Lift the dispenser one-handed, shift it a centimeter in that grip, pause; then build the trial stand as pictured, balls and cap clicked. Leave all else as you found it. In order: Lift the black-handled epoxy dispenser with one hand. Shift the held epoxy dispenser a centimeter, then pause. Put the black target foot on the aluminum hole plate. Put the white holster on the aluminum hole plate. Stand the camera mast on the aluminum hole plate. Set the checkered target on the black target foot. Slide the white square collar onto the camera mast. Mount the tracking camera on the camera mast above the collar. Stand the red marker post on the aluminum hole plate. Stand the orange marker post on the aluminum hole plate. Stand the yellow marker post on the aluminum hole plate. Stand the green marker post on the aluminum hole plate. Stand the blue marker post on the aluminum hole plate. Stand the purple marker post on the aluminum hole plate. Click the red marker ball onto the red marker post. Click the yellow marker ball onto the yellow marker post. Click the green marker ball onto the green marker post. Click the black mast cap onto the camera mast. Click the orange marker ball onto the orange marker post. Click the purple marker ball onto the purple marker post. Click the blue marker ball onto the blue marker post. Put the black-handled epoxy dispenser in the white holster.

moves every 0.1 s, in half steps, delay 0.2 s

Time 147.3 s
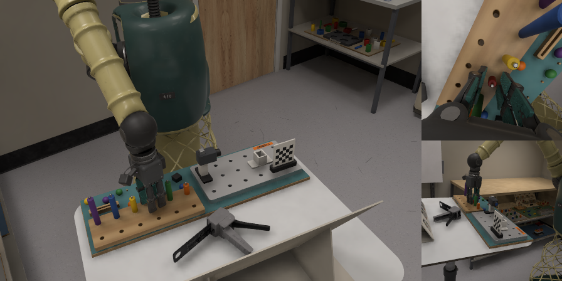C536 R451685440500600500438500578030e399553517

hold
hold
hold
hold
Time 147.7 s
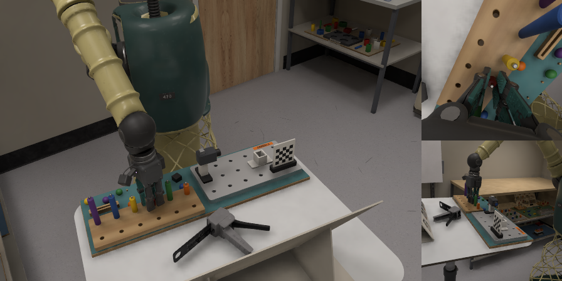C536 R451685440501600501438500578011e398553517

hold
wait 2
R500480500
R500456500
R500428500
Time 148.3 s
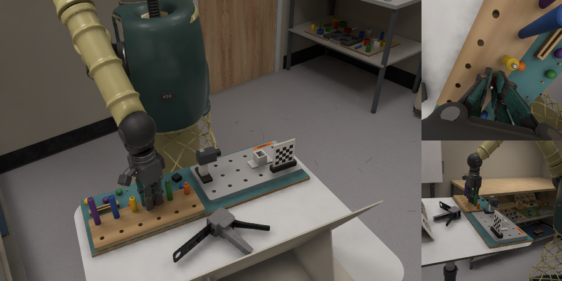C536 R451685440501600501438500578011e398552518

R502412501
R504398502
R507396503e487470540
R528406516e498472540
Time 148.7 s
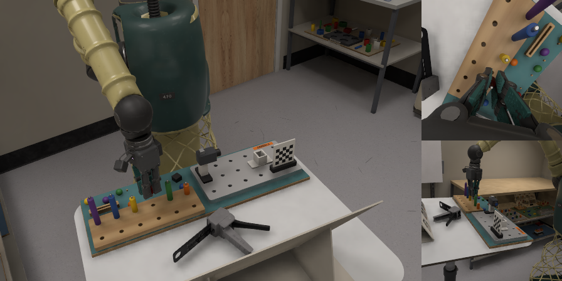C536 R451669440501600500438500578011e396546526

R551424533e517476540
R573458547499500502500e539482537
R589486556e551488529
R592510560e556496522
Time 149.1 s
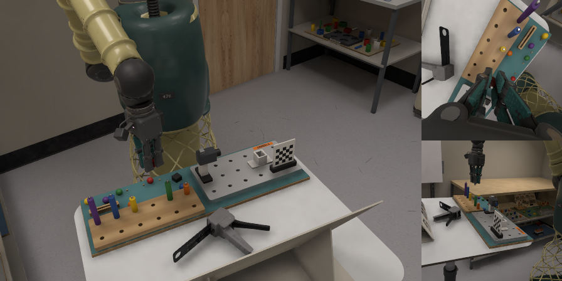C536 R459650445501600500438500578011e399541535

R590520559
R590524559
R588524558
R588524558e556504516
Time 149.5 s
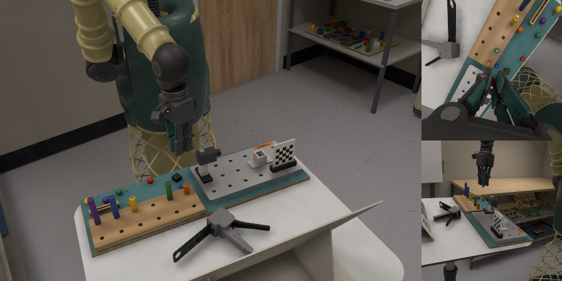C536 R478652457500600500438500578011e412540540

R590524559e555506515
R588524558e553510512
R590524559e538514497
R590522559e524518480
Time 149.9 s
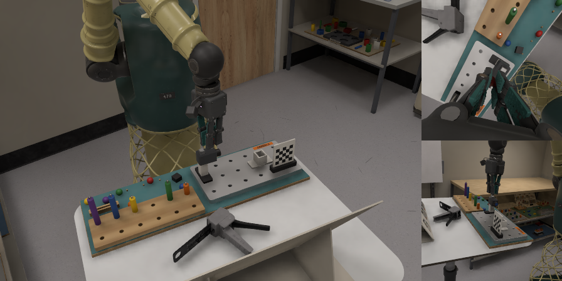C536 R497657470500600500438500578011e425542544

R588522558e523522473
R588522558e525526472
R590524559e529530469
R588530558e536532468
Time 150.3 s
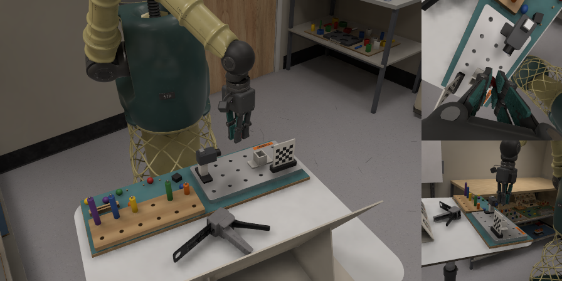C536 R517662482500600500438500578011e431546539

R583540556e535538461
R568548545e529546449
R551554533e520548445
R529548519e509540449
